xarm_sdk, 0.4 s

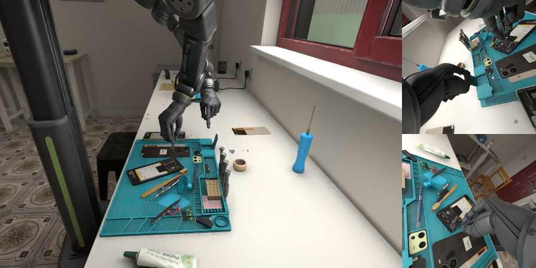R 280 -222 834, 3 1 -100, -88 -48 -3, 3, tips 12 32 104, 20 47 105, 5 47 106, -8 35 52, -18 33 47. L 421 -119 842, -6 0 -100, -13 99 1, 0, tips 28 -65 79, 24 -89 104, 5 -33 54, -8 -32 49, -18 -31 46. Base. Camera 189 -866 1180, 25 86 -45, 96 -26 2
right.set_servo_cartesian([280.2, -221.9, 833.8, -178.5, -0.5, -61.4])
right.set_gripper_position(28)
right.move_thumb(12.5, 31.9, 104.5)
right.move_index(20.2, 47.0, 105.4)
right.move_middle(5.0, 47.3, 105.6)
right.move_ring(-8.4, 34.6, 52.1)
right.move_little(-18.3, 33.3, 46.8)
left.set_servo_cartesian([421.0, -119.4, 841.9, 179.4, -3.2, -172.8])
left.set_gripper_position(0)
left.move_thumb(27.7, -65.2, 79.1)
left.move_index(23.6, -89.1, 104.2)
left.move_middle(4.6, -33.4, 53.7)
left.move_ring(-7.9, -31.7, 49.4)
left.move_little(-18.2, -31.3, 46.2)
base.move(0.0, 0.0, 0.0)

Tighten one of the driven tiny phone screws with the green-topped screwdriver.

right.set_servo_cartesian([279.4, -222.4, 831.6, -178.3, -0.7, -61.0])
right.set_gripper_position(0)
right.move_thumb(12.8, 36.0, 103.4)
right.move_index(19.7, 44.9, 104.6)
right.move_middle(4.9, 45.9, 105.2)
right.move_ring(-8.4, 34.7, 52.0)
right.move_little(-18.1, 33.3, 46.7)
left.set_servo_cartesian([420.9, -119.6, 842.0, 179.5, -3.2, -172.7])
left.move_thumb(27.7, -65.3, 78.9)
left.move_index(24.0, -92.3, 102.3)
left.move_middle(4.6, -33.4, 53.6)
left.move_ring(-7.9, -31.8, 49.3)
left.move_little(-18.1, -31.3, 46.1)
